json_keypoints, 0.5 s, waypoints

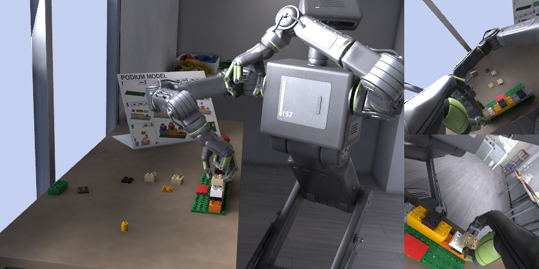R 406 -97 834, -1 0 -100, -50 87 1, 26, tips 15 26 124, 23 68 125, 6 68 125, -10 42 56, -22 42 51. L 323 -82 1065, 0 0 -100, -50 87 0, 43, tips 15 -18 124, 24 -75 125, 6 -75 125, -10 -41 66, -21 -39 60. Base. Camera 1439 547 1293, -79 -54 -27, -58 81 6
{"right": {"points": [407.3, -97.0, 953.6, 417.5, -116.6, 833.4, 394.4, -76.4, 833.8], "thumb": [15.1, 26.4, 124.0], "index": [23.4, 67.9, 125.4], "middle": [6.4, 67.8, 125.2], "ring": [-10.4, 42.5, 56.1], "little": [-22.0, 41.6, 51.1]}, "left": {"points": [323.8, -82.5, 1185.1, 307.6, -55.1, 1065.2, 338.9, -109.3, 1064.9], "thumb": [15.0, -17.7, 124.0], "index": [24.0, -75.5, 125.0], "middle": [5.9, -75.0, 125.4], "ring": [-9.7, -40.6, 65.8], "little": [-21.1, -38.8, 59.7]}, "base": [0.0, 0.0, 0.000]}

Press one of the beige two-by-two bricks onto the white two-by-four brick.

{"right": {"points": [406.2, -96.1, 947.1, 413.7, -110.1, 827.1, 397.8, -82.5, 827.1], "thumb": [15.2, 44.5, 119.0], "index": [22.4, 58.0, 122.4], "middle": [5.8, 58.8, 121.7], "ring": [-9.7, 42.0, 56.6], "little": [-21.3, 40.9, 51.7]}, "left": {"points": [324.3, -82.2, 1185.2, 308.1, -54.7, 1065.3, 339.6, -109.1, 1065.1], "thumb": [15.1, -17.8, 124.0], "index": [24.0, -75.7, 125.0], "middle": [5.9, -74.9, 125.5], "little": [-21.5, -39.7, 58.3]}, "base": [0.0, -0.1, 0.000]}
